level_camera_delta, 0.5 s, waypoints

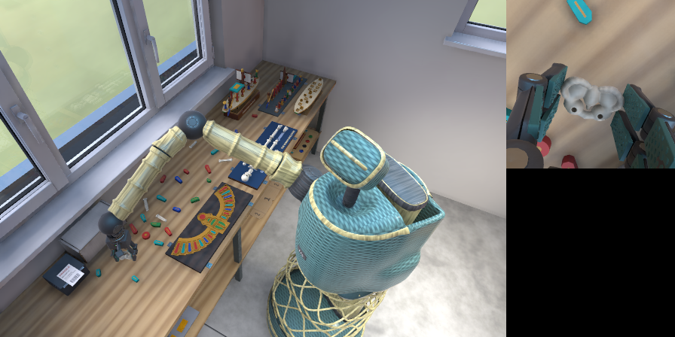R -521 1277 687, -2 100 -1, -100 -2 -6, 58. Base. Camera 1348, 1 73 68, 100 -1 0

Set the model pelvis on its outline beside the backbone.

R633493637500480499497 B500500500
